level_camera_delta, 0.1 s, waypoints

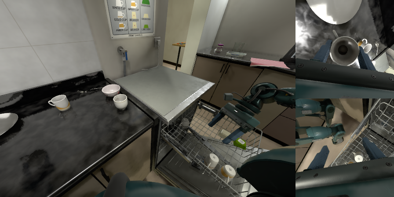R 300 365 250, -54 83 -18, -1 20 98, 86. L -549 203 208, 4 91 42, 17 -42 89, 63. Base. Head -14 37. Camera 1225, 0 60 80, 100 0 0

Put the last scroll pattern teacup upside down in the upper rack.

R440430500495500528500 L610490510517510477495 B500500500 E501500
